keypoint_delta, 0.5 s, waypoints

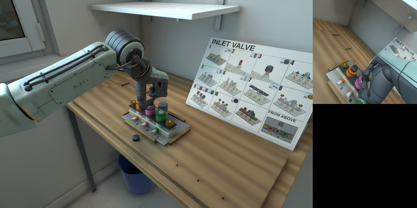R -26 340 563, 2 100 4, 49 -5 87, 9, tips 22 36 128, 24 74 131, 8 54 77, -13 51 70. Base. Camera 448, -1 52 86, 100 2 0

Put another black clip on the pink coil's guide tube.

R500506500505499508496500492t500502499i501497498m500500500r500499501 B500500500
